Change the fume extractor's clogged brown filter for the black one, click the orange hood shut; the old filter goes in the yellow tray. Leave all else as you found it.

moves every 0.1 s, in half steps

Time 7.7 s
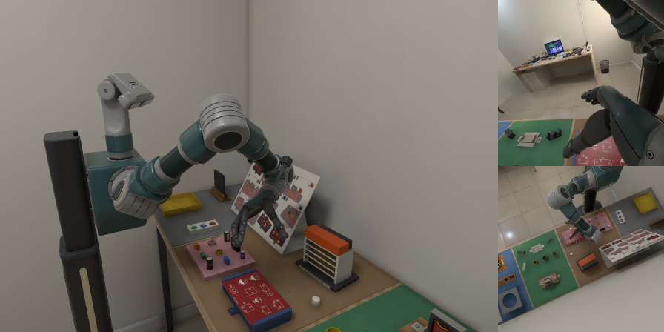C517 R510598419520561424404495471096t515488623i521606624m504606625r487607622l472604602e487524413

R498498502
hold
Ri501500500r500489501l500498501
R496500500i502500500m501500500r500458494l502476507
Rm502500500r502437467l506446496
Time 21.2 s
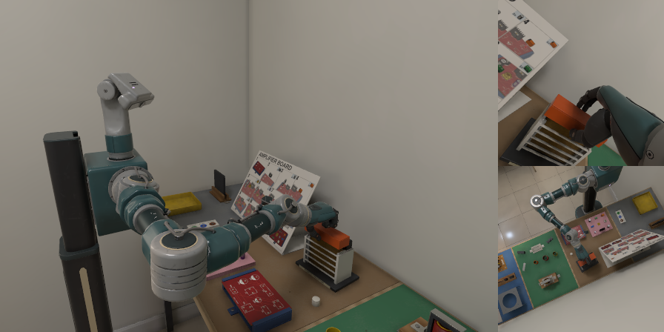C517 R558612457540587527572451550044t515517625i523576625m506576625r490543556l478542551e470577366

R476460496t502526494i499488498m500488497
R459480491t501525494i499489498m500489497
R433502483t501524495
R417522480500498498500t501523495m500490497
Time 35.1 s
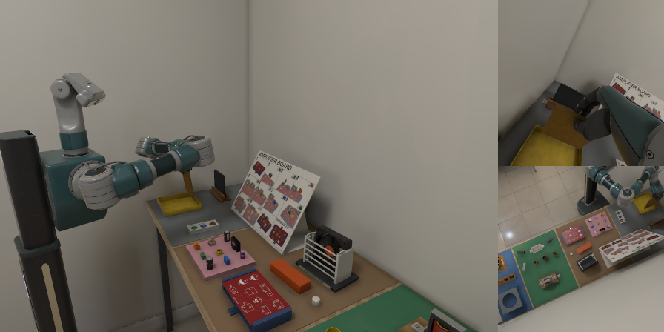C517 R426608586526591531585463537006t515535624i524556625m506556625r490543556l478542551e457565510

R494512494505500492500
R491528489507498482500
R487538487508498477500
R487542487510498477500
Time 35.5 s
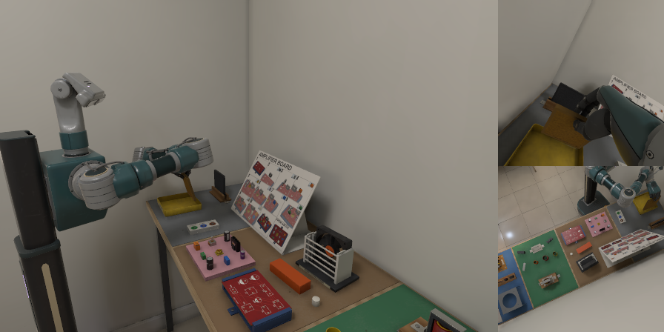C517 R425614584537586536579451536006t515535624i524556625m506556625r490543556l478542551e455567512

R497544492507498484500e489518513
R504542498e496514506
R506534502500500498500e498516504
R502524500
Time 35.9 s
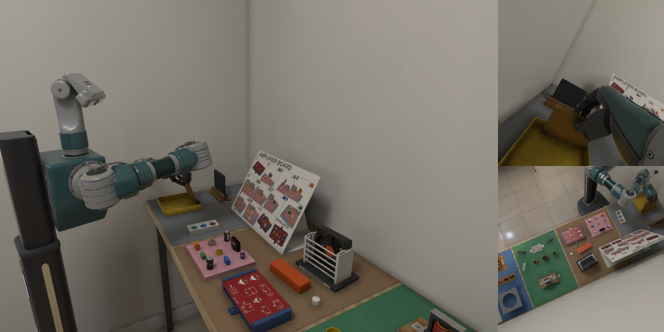C517 R426622584541583538576446535006t515535624i524556625m506556625r490543556l478542551e454570514

R494514494500506502500
R489510489502510506500t501508498m500497499
R487510491t500502500i500499500m500499500
R487512491t500499500i500501500m500501500
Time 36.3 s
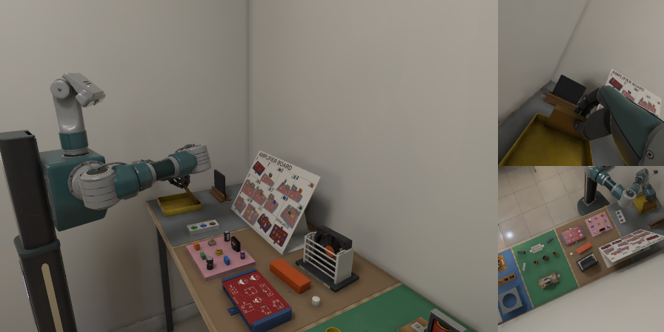C517 R424624583540583538579448531007t514534624i524556625m506557625r490543556l478542551e453574516

R485514491t500499500i500502500m500501500
R481516489t500501500i500501500m500499500e487508511
R479520488500500502500t500501500i500501500m500499500e487504511
R477524488498500504500t500498499i500503500m500502499e487502511
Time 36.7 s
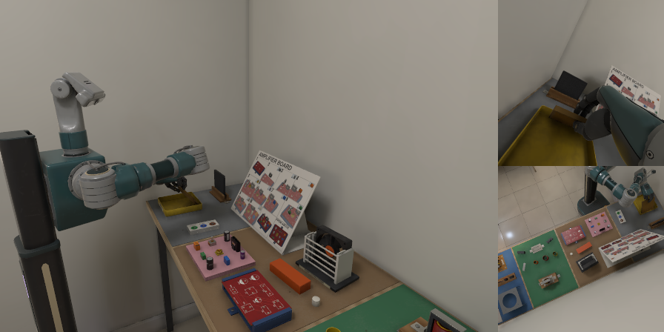C517 R420629580540584537580449531010t514533624i524558625m506558625r490543556l478542551e451575518

R481528491498500504500t500491499i500510500m500511499r500499502l500499502
R482530493498500504500t501497499i500503500m500506500r500500503l500499504
R486532493498500504500t501494500i500506500m500507500r500499504
R488530493498498504500i500504501m500504501r500500502l501498503
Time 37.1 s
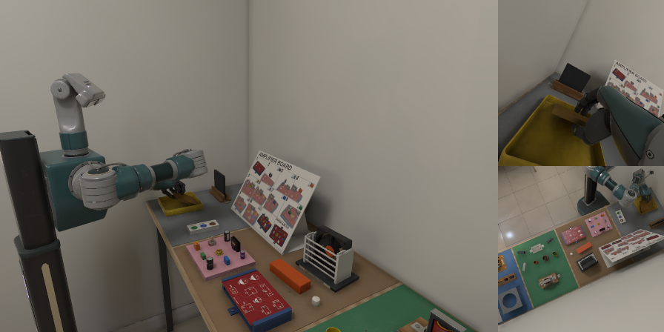C517 R416635578537586536581451532025t515526624i524565625m506567625r490542560l478540554e449579519

R492530495498498504500t500492501i500509501m500508501r500498504l501498503e504536494
R494530496498500504500t500496501i500504500m500503501r500498504l501499504e507548490
R496526498498500504500t500494501i500507500m500506500l500501503e509540489
R498520500500498504500t500498500i500502500m500501500r500500502l500500502e509528489
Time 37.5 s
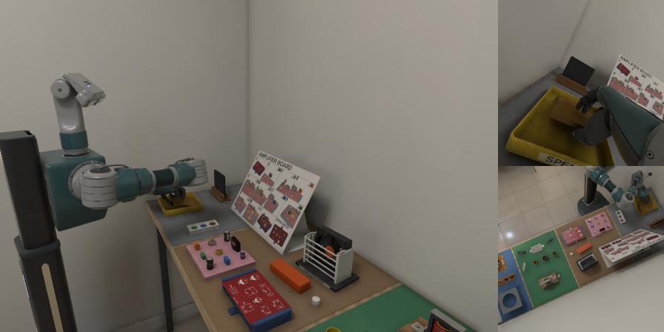C517 R415641578534587535582455534039t515519625i524573626m506574626r490540564l478539559e450587518

R494514498t500496500i500504500m500503500r500500502e504516494
R488508493e496502504
R482502493t500498500e489488511
R484498493e489476513
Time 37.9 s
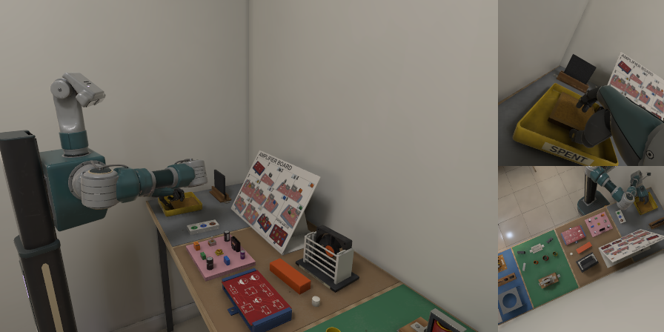C517 R413643577533587535582455534044t515516625i524576626m506575626r490540566l478539559e449588518

R488498495498500500500t500501500e493478510
hold
hold
Rt500501500
R498494498
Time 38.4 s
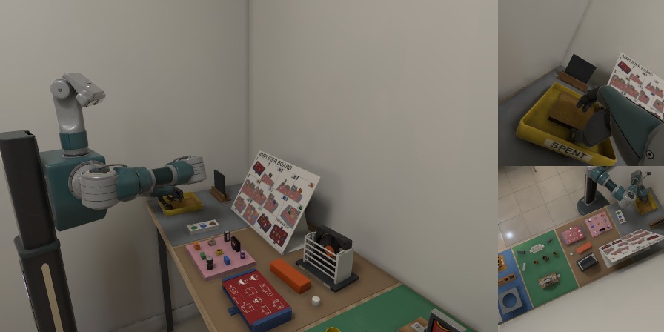C517 R412643576533588534583455535043t515517625i524576626m506575626r490540566l478539559e448586520

R496470498e502468502
R496442498e502438504
R504430504
R515428513500500502500t500503500i500496500m500497500
